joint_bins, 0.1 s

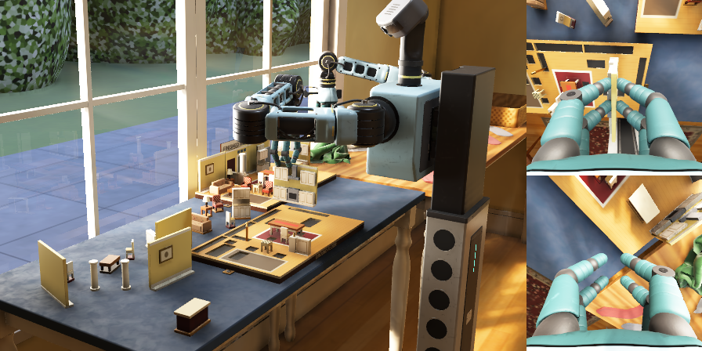R joints 94 66 -81 95 -88 102 -108, 482 -359 201, 0 0 -100, 73 -69 0, 16, tips 19 -17 131, 19 16 131, -19 16 131, -19 -17 131. L joints 89 33 -80 116 -87 102 -6, 384 79 171, -1 4 -100, 2 -100 -4, 1, tips 19 8 130, 19 -9 131, -19 -9 131, -19 8 131. Torso joints 650. Base. Camera -605 1765 671, 51 -81 -27, -84 -54 1

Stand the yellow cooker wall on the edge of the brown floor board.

128 128 128 128 128 128 128 39 128 128 128 128 128 128 128 128 128 128 128 128 126 115 125 119 125 126 131 1 128 128 128 128 128 128 128 128 128 128 128 128 128 128 128 128
